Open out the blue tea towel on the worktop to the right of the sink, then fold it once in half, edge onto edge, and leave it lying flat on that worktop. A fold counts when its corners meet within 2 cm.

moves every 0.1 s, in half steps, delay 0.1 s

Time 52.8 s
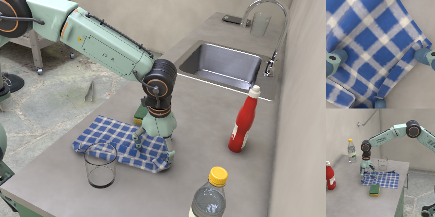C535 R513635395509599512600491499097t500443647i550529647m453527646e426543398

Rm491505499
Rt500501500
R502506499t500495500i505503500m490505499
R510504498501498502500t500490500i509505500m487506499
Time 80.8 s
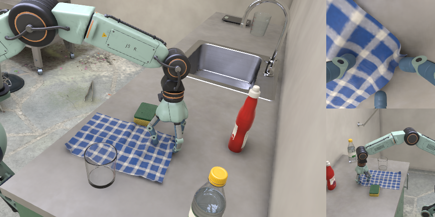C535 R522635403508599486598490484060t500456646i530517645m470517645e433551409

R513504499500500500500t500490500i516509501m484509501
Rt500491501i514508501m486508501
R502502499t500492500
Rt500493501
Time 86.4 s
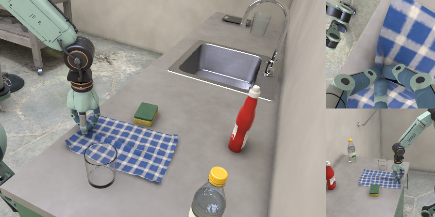C535 R454635413500600500593500464004t500493649i509506648m490506648e389515406

Rt500509495i492495495m508495495
Rt500512495i488493494m511494494
Rm511493494
hold
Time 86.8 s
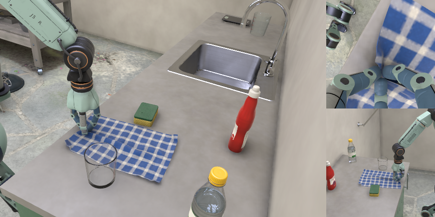C535 R454635412500600500593500464003t500493648i509506648m491506648e389515406

hold
hold
hold
hold
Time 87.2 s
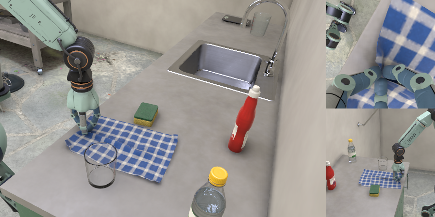C535 R454635413500600500593500464003t500493648i509507648m491506648e389515406

hold
hold
R500506500
hold
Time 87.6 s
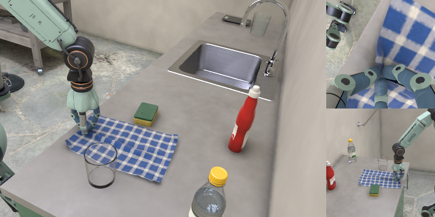C535 R454635413500600500593500464003t500493648i509507648m491506648e389515406

hold
hold
hold
hold
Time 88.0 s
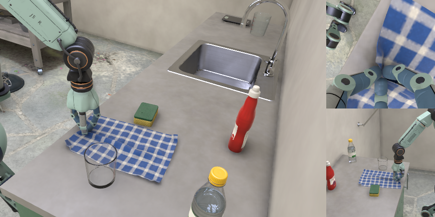C535 R454635413500600500593500464003t500493648i509507648m491506648e389515406

hold
R504486498
R506466498
R509452496
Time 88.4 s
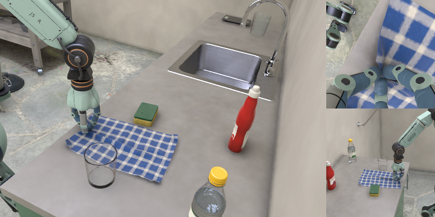C535 R455633412500600500593500464003t500493648i509507648m491506648e388514405

R514446496
R515454496
R514466496
R507482497
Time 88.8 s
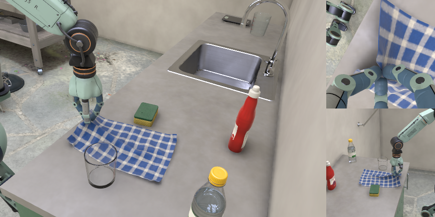C535 R458622411500600500593500464003t500493648i509507648m491506648e384513405

hold
hold
R500500500
hold
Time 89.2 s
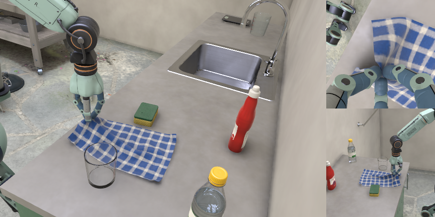C535 R458621411500600500593500464003t500493648i509507648m491506648e384513405

hold
hold
hold
R514482496
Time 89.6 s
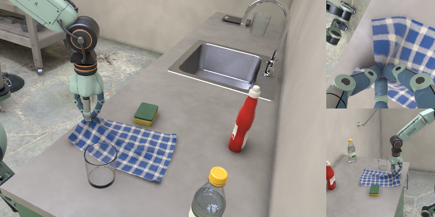C535 R458621411500600500593500464003t500493648i509507648m491506648e384513405

R528464490
R543454484
R554454479
R564458477
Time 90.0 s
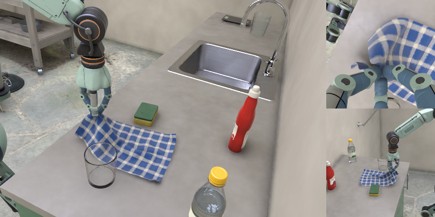C535 R465613408500600500593500464003t500493648i509507648m491506648e385513405

R570466474
R573478473
R573488473
R575500472
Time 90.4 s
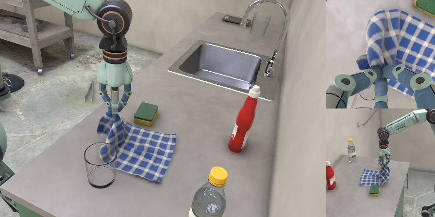C535 R480606402500600500593500464003t500493648i509507648m491506648e395518404

R573510473
R572522475
R566528476
R552528480
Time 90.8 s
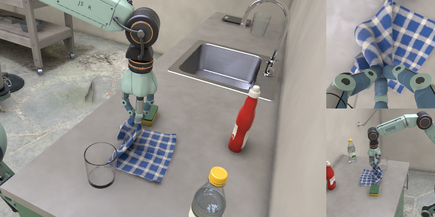C535 R496609396500600500593501464003t500493648i509507648m491506648e410527402

R536524487
R517514495
hold
hold
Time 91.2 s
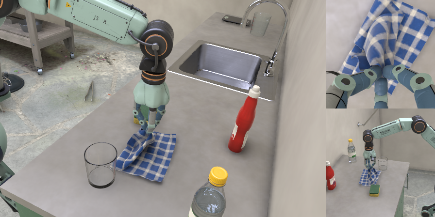C535 R503614394500600500593500464003t500493648i509507648m491506648e418534401

hold
R511514495
R523530492
R528542490
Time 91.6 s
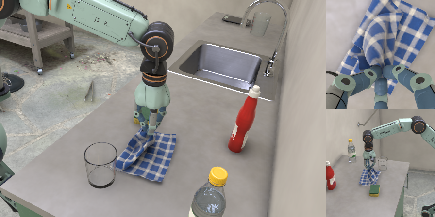C535 R505616393500600500593500464003t500493648i509507648m491506648e419535401

R530550489
R524556490
R517556493
R510546498
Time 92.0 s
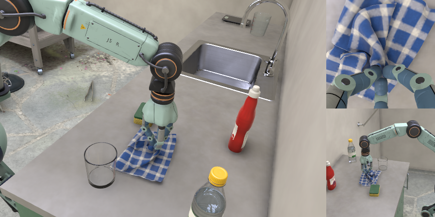C535 R510627391500600500593500464003t500493648i509507648m491506648e425542400

R506534499
R502518499
hold
R500500500
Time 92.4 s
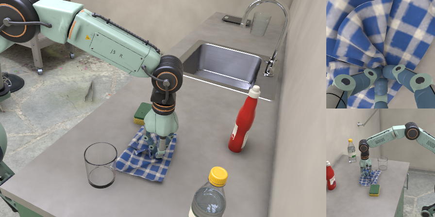C535 R511633390500600500593500464003t500493648i509507648m491506648e428546399

hold
hold
R500498500t500503497i495496496m505496496
R500496500t500489498i507502498m494503498
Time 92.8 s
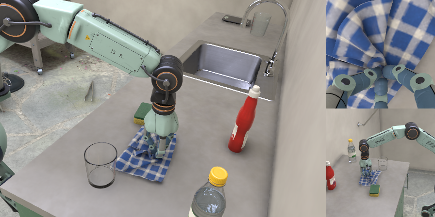C535 R511633390500600500593500464004t500493648i509507648m491506648e428546399

Rt500481499i514507499m486507499
Rt500480499i516509500m484509500
Ri511506501m489506501
Rt500495500m495503500
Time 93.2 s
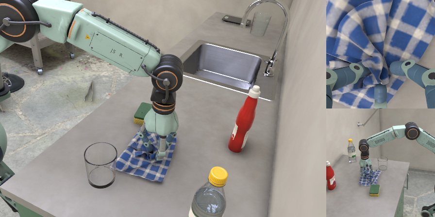C535 R511633390500600500593500464035t500475647i522513647m478512647e428545399

Rt500499500m499501500
Rt500502500i497499500m503499500
R500488500i497498499m503498499
R498470501t500501500i498499500m501499500
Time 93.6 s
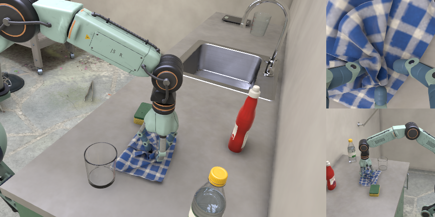C535 R511632390500600500593500464038t500473646i523513647m477514647e428545399

R493450499t500502500i497498499m503498499
R485436496t500501500i499500500m501500500
R473434492t500502499i497498499m503499499
R465442489t500501500i499500500m500500501
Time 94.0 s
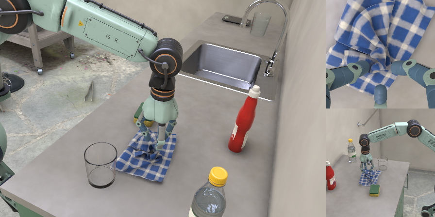C535 R509621390501600500593500464033t500475646i521512646m479512646e425541399

R467454490t500502499i498499499m502499499
R475468493t500505499i494497498m506496498
R485482496t500506498i492495497m508495497
R495492498t500499501i502501501m499501501
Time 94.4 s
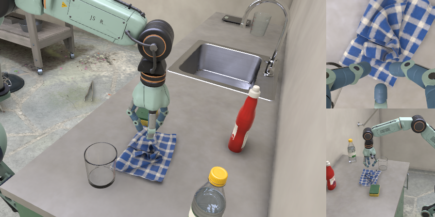C535 R503612388501600500593499464025t500478645i517510645m483510645e418534399

Rt500497502
Rm495503502
Rt500501501i500500501m500500501
R500508511500502496500t500505500i497498501m503498501
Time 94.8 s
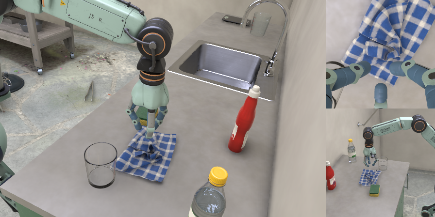C535 R502611388500600500593500464029t500477647i519511646m481511646e417533399

R498516527502506490500t500506499i496498500
R497524543504512483500t500503500i498499500m502499500
R498532555506518478500t500504499i495497498m505497498
R499536559508518477500t500501500i499499499m502498499
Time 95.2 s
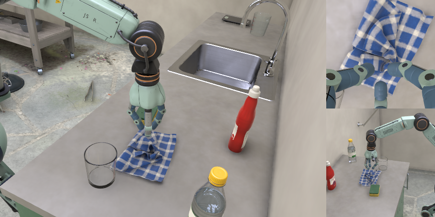C535 R502615395510600502590492457021t500482647i516510647m484510647e414530401

R499536557509516476500t500504499i495497498m506496498
R499530548509514481500t500500501i501500500m500499500
R498522536507512486500t500503499i496498499m504498499
R499512522503506492500t500499500i501501501m498502501
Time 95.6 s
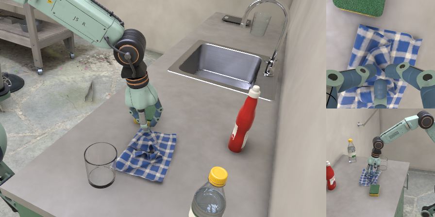C535 R503622407526597505582481446014t500485646i513508645m488507645e408525404

R499504509t500499500
hold
hold
R501520502502504499500t500498500i502501500m498501500
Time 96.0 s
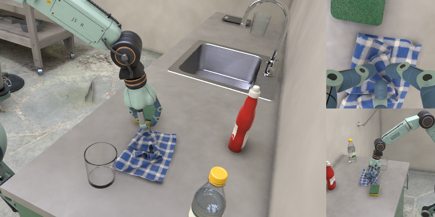C535 R503624409528596505581480445016t500484646i514508646m487508646e407525405

R502540506502506499500
R502544506
R502538504500502500500
R498530501
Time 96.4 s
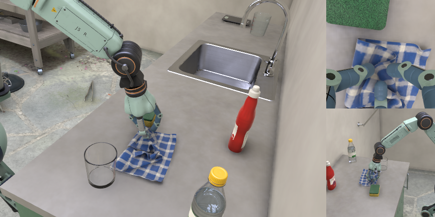C535 R503631410528596505579480442019t500482646i515509646m485509646e410527405

R498524501
R500514500t500504498i496497498m504497498
Rt500505498i492495496m508495496
Ri493496497
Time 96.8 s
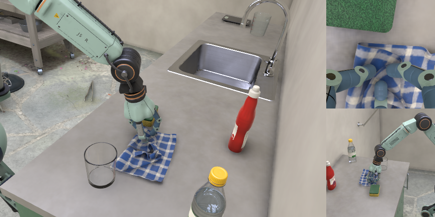C535 R503635410528596505579480442015t500485645i514508645m487508645e412528405

Rm504497498
Rm501499500
R500500500500498500500t500499501i501501501m499501501
R507500501501466502500t500497502i504502502m496502502
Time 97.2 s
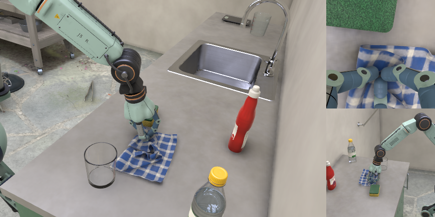C535 R503635410528596505579480442004t500488644i508505643m492505643e412528405

R517500504501428502500t500492502i508505503m491505503
R517500504503436501500t500488502i512507503m488507503
R510500502502472499500t500488502i510506502m490506502
Rt500489502m492504501
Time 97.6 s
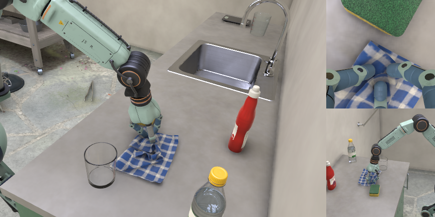C535 R506635411523596516595481476023t500481645i517510646m483510646e415531403

Rt500491502m494503501
Rt500492502m495503501
hold
R503504501501492502500t500482502i509505500m488507501
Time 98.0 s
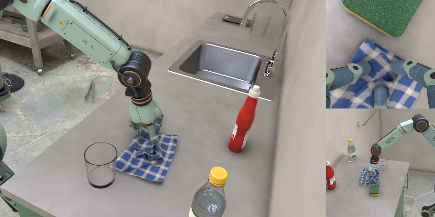C535 R506635411524596516595481477033t500476645i521513646m478513646e415531403

R513504505501470502500t500480502m487508500
R516504506501464502500t500481502i507504500m488507500
R509506505501480502500t500485501m492505500
Rt500491501i499499500m496502500
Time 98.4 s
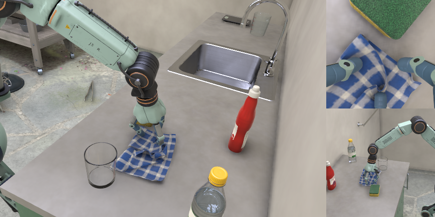C535 R508634412519596521598482495057t500464646i529517647m466520646e418534402

Rt500502500i494497498m506497499
Rt500508499i490494497m512493498
Rt500508499
R504506498499500498500i496497499
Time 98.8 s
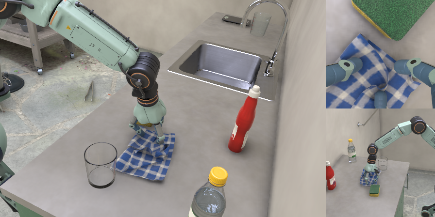C535 R508634412518596521598482495046t500467645i523513645m472516645e419535402

R510502502500490500500t500499501i502501501m499500500
R518500507502480499500t500491502i511507502m492505501
R516500506502484499500t500486502i517510502m487508502
R505502502500494500500t500487502i515509502m488507502
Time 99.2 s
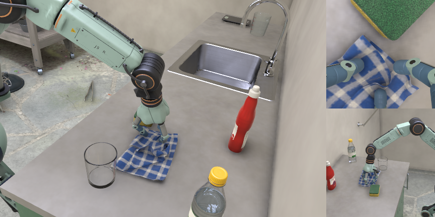C535 R511634413516596523598482504050t500465646i527515645m471517645e421537402

Rt500489501
Rt500489501i504502500
Rt500490501m498501500
Rt500490501
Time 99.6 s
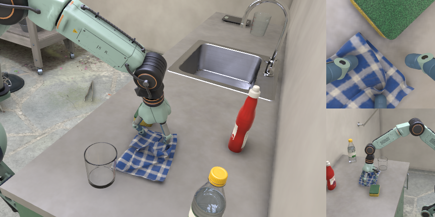C535 R511634413516596523598482506071t500458646i538522647m462522647e422538402

R505504502500496500500t500479500i510506500m490506500
R516504506500488500500t500477499
R516506506500488500500t500479499
hold
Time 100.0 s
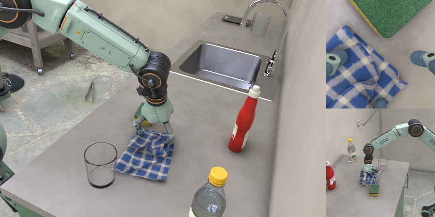C535 R513633414514596524598483511095t500441646i546527647m454527647e423539402

R500506500
Rt500496500
Rt500507501i495497500m504497500
Rt500514501i490494500m509494500
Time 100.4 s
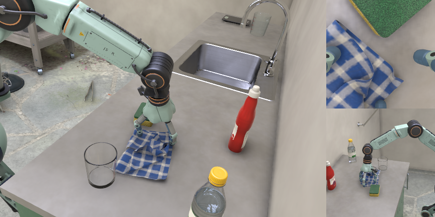C535 R513633414513596524598484513101t500435646i548528647m452528647e425541403

R500494500t500514501m509495500
R502474499t500513500i492495499m508496499
R501464497500492500500t500509500i494496499m507496499
R497466493497482503500t500509500i493496499m508496499
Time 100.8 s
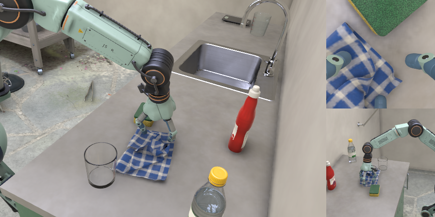C535 R513630414513596524598483513076t500450646i538522646m462522646e424540403

R497484488495470509500t500505500i495497500m505497500
R496502486495460513500t500512500i496498501m504497501
R497510488498468510500t500512500i497498501m503498501
R498506496500486504500t500507500i496498500m504498500
